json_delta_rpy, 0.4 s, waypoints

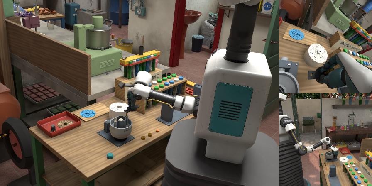R 427 -495 134, 1 -1 -100, 55 -84 2, 5, tips 15 38 124, 24 56 126, 6 58 125, -10 41 58, -21 40 53. Base. Camera 47 845 881, 22 -87 -43, -96 -27 6

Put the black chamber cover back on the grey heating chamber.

{"arm": {"position": {"x": 23.0, "y": 92.6, "z": 54.3}, "rotation": {"roll": -0.2, "pitch": 0.1, "yaw": 0.5}, "grip": 0.00, "thumb": {"thumb_x": 1.9, "thumb_y": 16.3, "thumb_z": -5.9}, "index": {"index_x": -2.1, "index_y": -8.8, "index_z": -3.2}, "middle": {"middle_x": 0.0, "middle_y": -6.5, "middle_z": -3.1}, "ring": {"ring_x": -0.5, "ring_y": 0.8, "ring_z": -1.3}, "little": {"little_x": 0.0, "little_y": 1.2, "little_z": -2.3}}, "base": {"forward": 0.7, "left": -0.2, "turn_left": 0.0}}
